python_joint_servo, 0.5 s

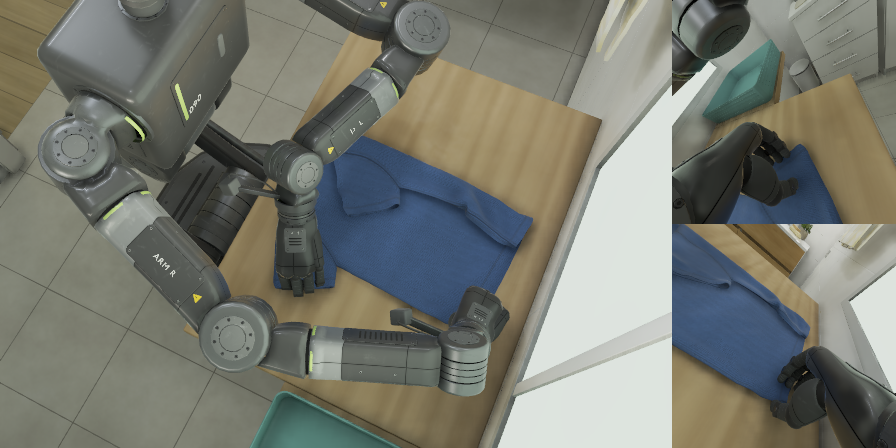R joints 81 22 -69 47 104 -75 -68, 624 -125 20, 0 0 -100, 7 100 0, 26, tips 15 26 125, 21 68 125, 4 67 125, -13 68 122, -28 70 109. L joints 82 3 -92 110 48 -66 49, 327 -176 22, 0 0 -100, -45 89 0, 30, tips 15 -24 125, 21 -69 126, 4 -69 125, -13 -70 121, -28 -72 109. Torso joints 220. Base. Camera 561 -403 1074, -18 30 -94, 89 45 -3
right.servo_j([1.414, 0.384, -1.208, 0.824, 1.807, -1.314, -1.186])
right.gripper.move(0.026)
right.move_thumb(0.015, 0.026, 0.125)
right.move_index(0.021, 0.068, 0.125)
right.move_middle(0.004, 0.067, 0.125)
right.move_ring(-0.013, 0.068, 0.122)
right.move_little(-0.028, 0.070, 0.109)
left.servo_j([1.426, 0.054, -1.608, 1.918, 0.834, -1.153, 0.855])
left.gripper.move(0.030)
left.move_thumb(0.015, -0.024, 0.125)
left.move_index(0.021, -0.069, 0.126)
left.move_middle(0.004, -0.069, 0.125)
left.move_ring(-0.013, -0.070, 0.121)
left.move_little(-0.028, -0.072, 0.109)
torso.move(0.220)
base.move(0.000, 0.000, 0.000)

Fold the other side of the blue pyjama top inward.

right.servo_j([1.410, 0.381, -1.210, 0.815, 1.809, -1.308, -1.196])
right.gripper.move(0.025)
right.move_thumb(0.015, 0.027, 0.124)
right.move_index(0.021, 0.067, 0.126)
left.servo_j([1.418, 0.056, -1.615, 1.915, 0.824, -1.147, 0.853])
left.move_ring(-0.013, -0.070, 0.122)
